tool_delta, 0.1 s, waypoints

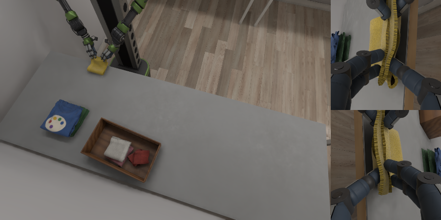R -555 1002 808, 31 46 -83, -15 -84 -52, 2, tips 0 -10 147, 12 6 148, -12 11 147. L -471 1002 785, -71 46 -54, 15 84 52, 3, tips 0 10 147, 12 -10 148, -12 -11 148. Base. Camera 1835, 1 94 34, 100 -1 0

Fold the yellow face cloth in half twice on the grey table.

R499514501505500504498t500515493i500488495m500491496 L499486501499500499497t500485493i500513494m500511496 B500500500
